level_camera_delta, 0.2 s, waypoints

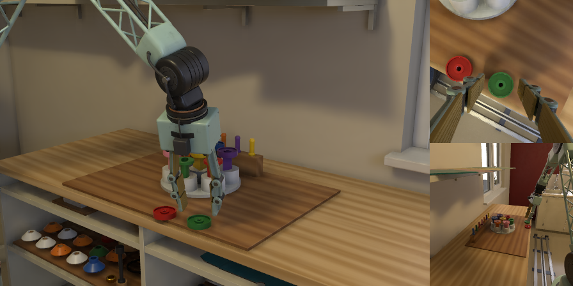R -40 474 1164, 8 96 25, 95 0 -32, 72. Base. Camera 1423, 0 27 96, 100 0 0

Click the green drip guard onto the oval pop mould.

R500503500499500500500
